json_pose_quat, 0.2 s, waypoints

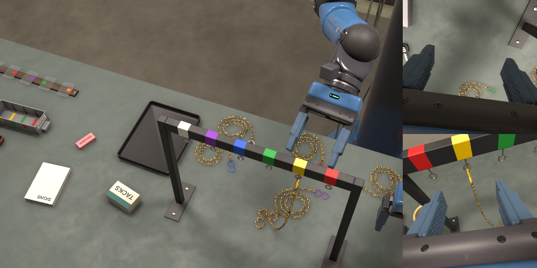R 508 -195 280, 88 -19 -45, -21 -98 0, 70. L 535 11 131, 2 -1 -100, -1 -100 1, 94. Camera 1057 -167 1098, -53 -24 -81, -31 95 -7
{"right": {"position": [0.508, -0.195, 0.280], "rotation": [0.055, 0.846, -0.088, 0.523], "gripper": 0.070}, "left": {"position": [0.535, 0.011, 0.131], "rotation": [0.006, 1.000, -0.006, 0.012], "gripper": 0.094}}

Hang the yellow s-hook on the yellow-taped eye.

{"right": {"position": [0.488, -0.190, 0.299], "rotation": [0.055, 0.848, -0.088, 0.519]}}
